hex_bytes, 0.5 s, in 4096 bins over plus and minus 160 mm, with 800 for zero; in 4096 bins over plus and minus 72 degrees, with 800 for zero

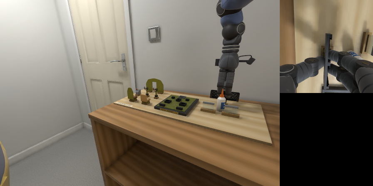R 377 205 562, -3 100 -4, -60 -5 -80, 1, tips 0 -13 176, 15 10 178, -15 11 178. Base. Camera 277, -2 30 95, 100 7 0

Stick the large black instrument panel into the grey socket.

79D81D6A2800800800FFF8007F7810800800800800800800800800800
